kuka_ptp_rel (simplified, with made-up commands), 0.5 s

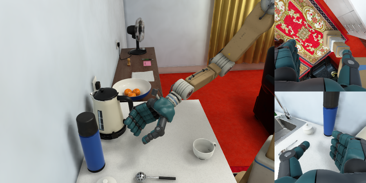R joints 6 28 87 9 -30 116, 653 -459 133, 88 -16 -44, -22 -97 -9, 77, tips 0 -52 181, 43 50 184, 14 50 184, -14 50 184, -43 50 184. L joints 24 123 133 130 -86 132, 282 338 502, 0 0 -100, 0 -100 0, 156, tips 0 97 180, 43 -93 183, 14 -93 183, -14 -93 183, -43 -93 183. Torso joints 734. Camera 1095 23 701, -58 -64 -50, -72 69 -6

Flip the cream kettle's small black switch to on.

R: PTP_REL {A1 18.55, A2 -0.50, A3 -21.11, A4 -2.21, A5 -14.56, A6 -7.62}
R: GRIP(106.3)
R: SET_thumb({thumb_x 0.0, thumb_y -14.2, thumb_z 0.1})
R: SET_index({index_x 0.0, index_y 14.5, index_z 0.0})
R: SET_middle({middle_x 0.0, middle_y 14.5, middle_z 0.0})
R: SET_ring({ring_x 0.0, ring_y 14.5, ring_z 0.0})
R: SET_little({little_x 0.0, little_y 14.5, little_z 0.0})
L: PTP_REL {A1 0.59, A2 -0.46, A3 0.23, A4 -0.06, A5 -0.46, A6 0.53}
